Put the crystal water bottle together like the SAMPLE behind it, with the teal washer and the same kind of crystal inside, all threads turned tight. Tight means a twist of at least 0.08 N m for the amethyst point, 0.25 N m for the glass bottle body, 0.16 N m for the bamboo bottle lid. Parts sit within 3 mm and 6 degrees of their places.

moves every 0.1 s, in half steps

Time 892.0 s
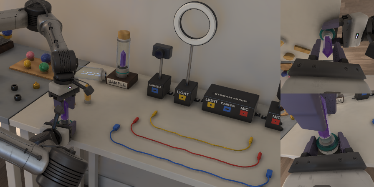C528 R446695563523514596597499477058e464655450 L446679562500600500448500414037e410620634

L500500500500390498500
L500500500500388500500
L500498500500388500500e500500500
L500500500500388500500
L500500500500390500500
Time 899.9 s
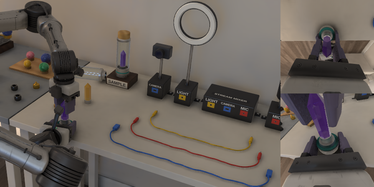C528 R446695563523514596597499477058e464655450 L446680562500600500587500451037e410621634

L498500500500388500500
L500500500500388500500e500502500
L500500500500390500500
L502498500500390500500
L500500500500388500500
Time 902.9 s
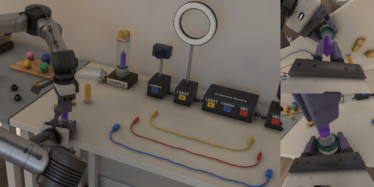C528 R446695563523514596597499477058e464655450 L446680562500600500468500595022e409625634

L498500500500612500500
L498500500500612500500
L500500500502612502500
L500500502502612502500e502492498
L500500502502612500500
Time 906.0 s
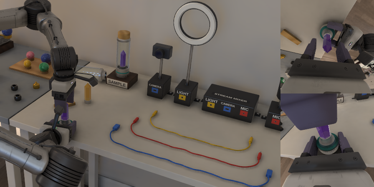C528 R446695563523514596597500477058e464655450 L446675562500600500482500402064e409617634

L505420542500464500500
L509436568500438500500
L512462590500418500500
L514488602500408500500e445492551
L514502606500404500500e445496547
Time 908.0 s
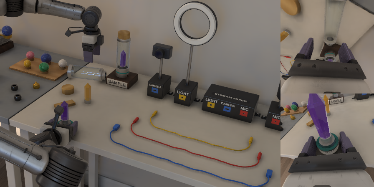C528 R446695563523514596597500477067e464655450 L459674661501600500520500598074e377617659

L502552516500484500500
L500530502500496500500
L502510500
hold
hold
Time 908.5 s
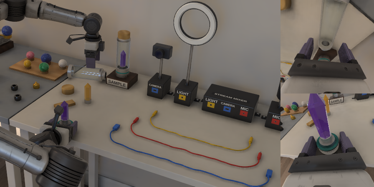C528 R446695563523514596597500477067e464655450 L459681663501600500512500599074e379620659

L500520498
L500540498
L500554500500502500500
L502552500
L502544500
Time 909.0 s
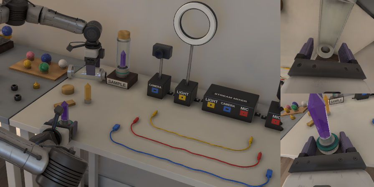C528 R446695563523514596597500477067e464655450 L459691663501600500513500599074e380625658

L502532500e504512496
L500524500e502506498
L500518500e500506498
L500510500e502502498
hold
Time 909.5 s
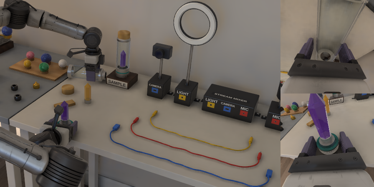C528 R446695563523514596597500477067e464655450 L460696663501600500513500599074e381627657

hold
L500500500500500500460
R500500500 L500500500500500500460
L500500500500500500460
hold
L500500500500500500460
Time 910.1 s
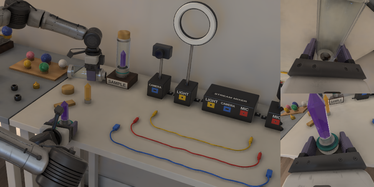C528 R446695563523514596597500477067e464655450 L460697663501600500513500599058e381627657

L500500500500500500460
L500500500500500500490
L500500500500500500490
L500500500500500500490
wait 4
L498472496500506498500
L498442488500512494500
L497420464498518484500
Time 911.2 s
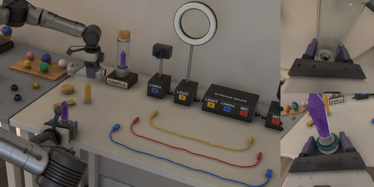C528 R446695563523514596597500477067e464655450 L460693662502600500516500599057e379625658

L497416438493520474500
L494424414489522464500e435476527
L492438398485522458500e438482523
L490444390483522456500
L490448390481522458500
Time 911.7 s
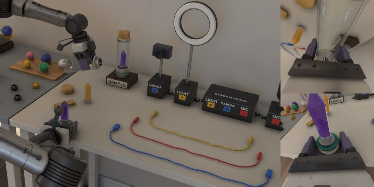C528 R446695563523514596597500477067e464655450 L458673639534593488536499593057e364619665

L492444390479522458500
L490446388477522458500
L488446388477520458500
L488444388475520459500e482506504
L488442388473522461500e492508500
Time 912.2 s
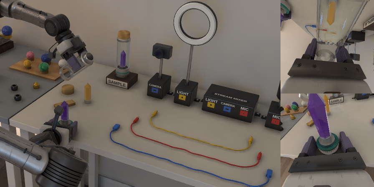C528 R446695563523514596597500477067e464655450 L455659611560571463552499585057e356622667

L488442390471522461500e498514500
L488444388471522463500e510516498
L486444388469522463500e518522496
L484442390467522465500e528530491
L484446392467520467500e536548487
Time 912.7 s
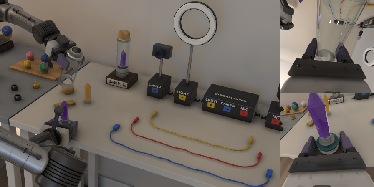C528 R446695563523514596597500477067e464655450 L452645582569535436568499573057e359627666

L484448392467520469500
L482456396467522471500
L484480420472520479500
L489500448480516486500
L495506476490508492500
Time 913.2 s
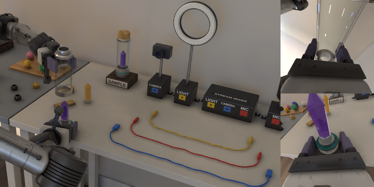C528 R446695563523514596597500477067e464655450 L448637559561502420580500561057e369644660

hold
L500500500
hold
L500504500
L502522500
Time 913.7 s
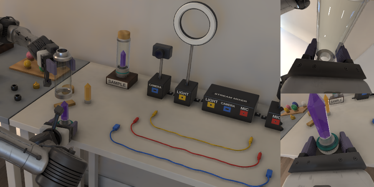C528 R446695563523514596597500477067e464655450 L448637558560500420580500560057e369646659

L502542500498502498500
L500556500
L500562500
L500564500
L500564500
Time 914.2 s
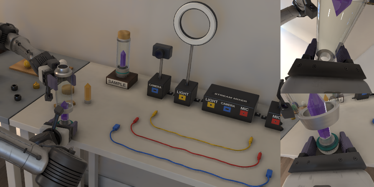C528 R446695563523514596597500477067e464655450 L448653558559498419581500559057e367653657

L500562500
L500556502
L500542502
L500528500
L502516500
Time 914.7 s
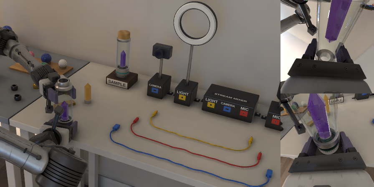C528 R446695563523514596597500477067e464655450 L448665558559499419581500559057e366658656

L502510500
L500506500
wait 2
R500500500500500500489 L500504500
L500504500500498500513
hold
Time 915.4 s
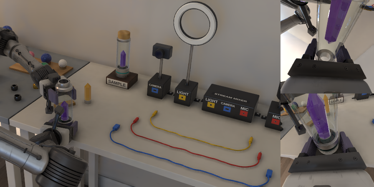C528 R446695563523514596597500477067e464655450 L448665558559499420580500559057e366658656

hold
hold
R500500500500500500496 L500500500
hold
L500498500502500500500
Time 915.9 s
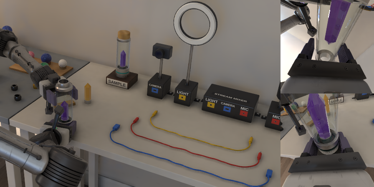C528 R446695563523514596597500477059e464655450 L448666558560499420580500560070e365659655

L500498502514500510500
L500498502526500519500
L500496502537500525500
L498496502541500529500
L498496504541496531500
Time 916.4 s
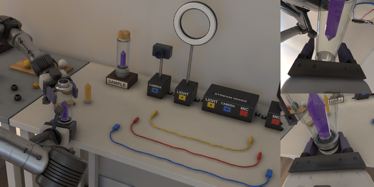C528 R446695563523514596597500477059e464655450 L448665559558528423580499560070e372643659

L498498504541490533500
L498500504539476535500
L500498504537460535500e555472475
L500498506535448537500
L500498508533440541500
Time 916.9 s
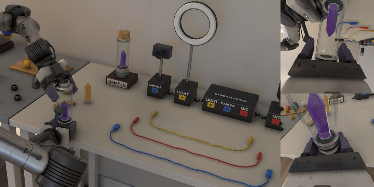C528 R446695563523514596597500477059e464655450 L447665560558568454562501579070e385631654

L498500508527436545500
L498500506521434548500e581454440
L496500504515432550500
L496500504511432552500
L496500502503432552500
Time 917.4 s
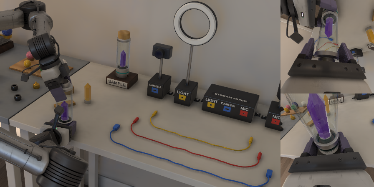C528 R446695563523514596597500477059e464656450 L447664561539592495512501599070e404622640

L496500502497434550500
L496500500493438544500
L496500500491442534500
L498498500492448518500
L500500500496456506460
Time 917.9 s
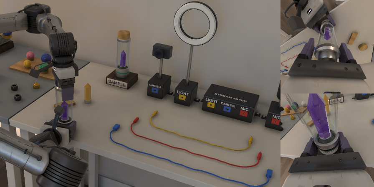C528 R446695563523514596597500477059e464656450 L446664561500600501452500588070e409623634

L500500500498474500460
L500502500500490500460
hold
L500500500500502500460
L500500500500502500490
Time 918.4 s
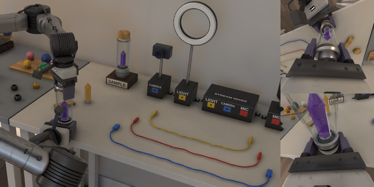C528 R446695563523514596597500477059e464656450 L446664561500600500442500582059e409624634

L500500500500508500490
L500500500500544500490e500490500
L500500500500584500500
R500500500500498500507 L500500500500606500500
R500500500500498500506 L500500498500610500500
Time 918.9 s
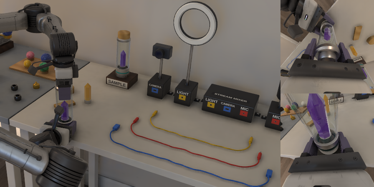C528 R446695563523514596597500477059e464656450 L446664562500600500488500599059e409623634

L500500498500610500500
L500500500500608500500
L500500500500608500500
L500502500500608500500e500492500
L500502500500608500500
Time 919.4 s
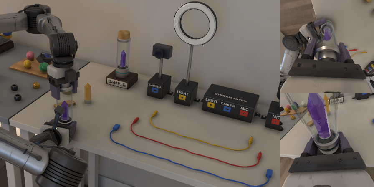C528 R446695563523514596597500477059e464656450 L446664561500600500576500565059e409623634

L500502500500610500500
L500502500500608500500
L500502500502610500500
L500502500502608500500
L500502500500610500500
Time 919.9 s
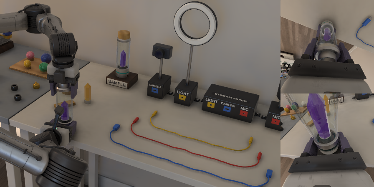C528 R446695563523514596597500477059e464656450 L446665561500600500598500482059e409623634

L500502500500608502500e500498500
L500502500500608502500
L500502500500608500500
L500502500500610500500
L500502500502608500500
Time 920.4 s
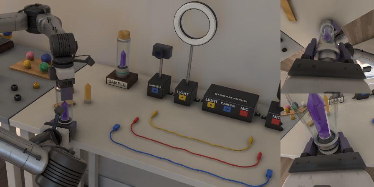C528 R446695563523514596597500477059e464655450 L446665561500600500531500405059e409623634

L500502500502608500500e502494498
L500502500502608500500
L500502502500610500500
L500502502502608500500
L500502500502600500511
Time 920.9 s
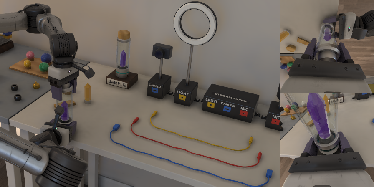C528 R446695563523514596597500477059e464656450 L446665561500600500438500421059e409623634

L500502500502566500500
hold
hold
hold
L500500500500500500500
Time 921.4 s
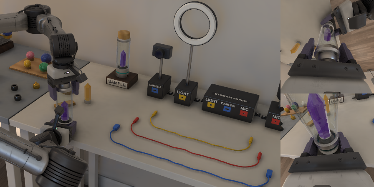C528 R446695563523514596597500477059e464656450 L446665561500600500418500443070e409624634

hold
hold
L500500502500454500500e500490500
L500500502500408500500
L500500500500388500500
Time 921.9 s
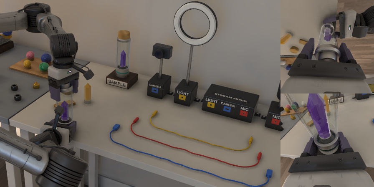C528 R446695563523514596597500477059e464656450 L446665561500600500448500414070e409622634

L498500500500386500500
L498500500500386500500
L500500500500386500500
L500500500500386500500
L500500500500386500500e500496500
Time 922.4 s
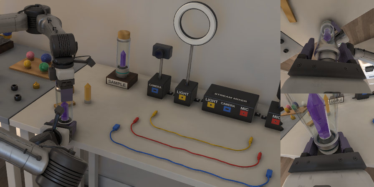C528 R446695563523514596597500477059e464656450 L446665561500600500547500412070e409624634

L500500500500386500500
L500500500500386500500
L500500500500388500500
L500498500500388500500
L500500500500386500500e500496500
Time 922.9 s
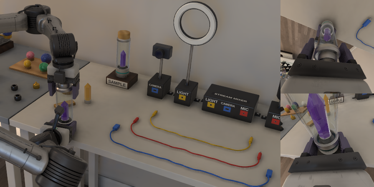C528 R446695563523514596597500477059e464655450 L446665561500600500599500484070e409624634

L500500500500386500500
L500500500500386500500
L500500500500386500500
L500500500500386500500e502496498
L500500500500386500500
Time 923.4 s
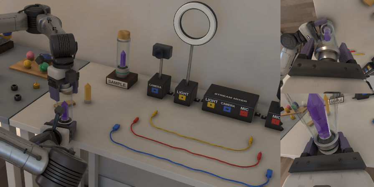C528 R446695563523514596597500477059e464655450 L446665561500600500556500583070e409624634

L500498502500388500500
L498498500500386500500
L500502500500386500500
L500500500500386500500
L500500500500386500500
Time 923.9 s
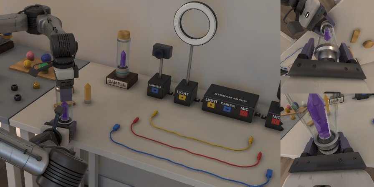C528 R446695563523514596597500477059e464656450 L446665561500600500458500591070e409624634

L500500500500388500500e500496500
L500500500500388500500
L500498500500386498500
L500500500500386498500
L500500500500394500500
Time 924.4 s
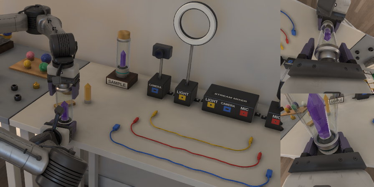C528 R446695563523514596597500477059e464656450 L446665561500600500402500521070e409624634

L500500500500432500500
L500500500500474500500
hold
R500500500500500500510 L500500502500500500460
R500500500500500500508 L500500502500500500460e500490500
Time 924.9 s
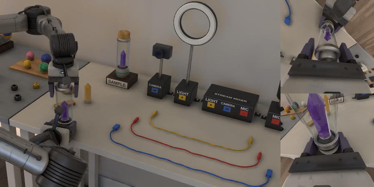C528 R446695563523514596597500477059e464655450 L446665561500600500400500491070e409625634

L500500500500500500460e500494500
L500500500500500500460e500500500
L500500498500500500460
L500500500500500500490
L500498500500502500490
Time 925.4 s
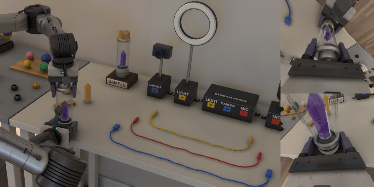C528 R446695563523514596597500477067e464655450 L446665561500600500400500491058e409624634

L500490500500502500490
L500478500500500500500
L500470500
L502470500
L500478500
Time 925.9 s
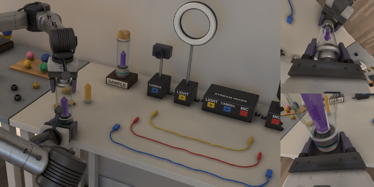C528 R446695563523514596597500477067e464655450 L446660561500600501400500491058e409622634

hold
hold
R500500500500500500486
hold
hold
hold
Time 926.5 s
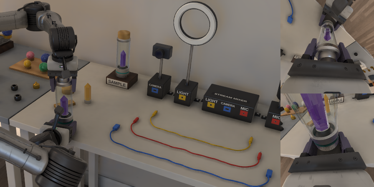C528 R446695563523514596597500477059e464655450 L445659561500600500400500491058e409621634

hold
hold
L502496500500508500500
R502500500500500500491 L502496500500546500500
L502496500500586502500
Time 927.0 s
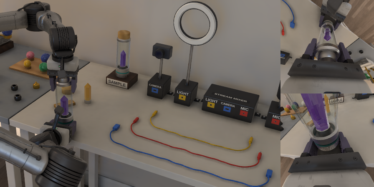C528 R446695563523514596597500477058e464655450 L446659561500600500401500513058e409621634

R500500500 L500496500500608502500e500498502
L500498500500610502500
L500498500500612502500
L500496500500612502500
L500496500500612502500e500496502
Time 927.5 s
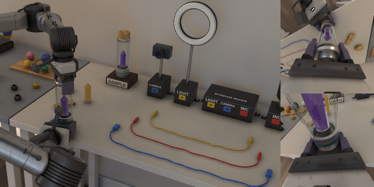C528 R446695563523514596597500477058e464655449 L446659561500600500449500586058e409622634

L500498502500612502500
L500498502502612502500
L500496502502612500500
L500496500502612500500
L500498500502612502500e502496498
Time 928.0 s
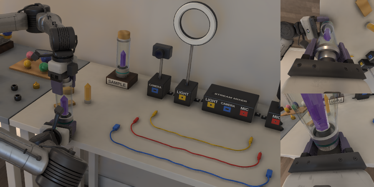C528 R446695563523514596597500477058e464656450 L446660561500600500555500584058e409623634

L500498502502612502500
L502496502502612500500
L500498502500614500500
L500496500500614500500e500496500
L500496500500612500500
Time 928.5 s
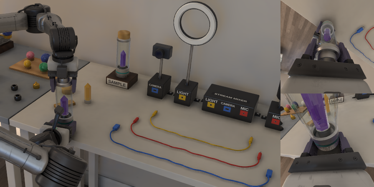C528 R446695563523514596597500477058e464655450 L445660561500600500600500498058e409623634

L502496500500612500500
L502498500500612500500
L500496500500612500500
L500496500500612500500e498496504
L500496500500612500500
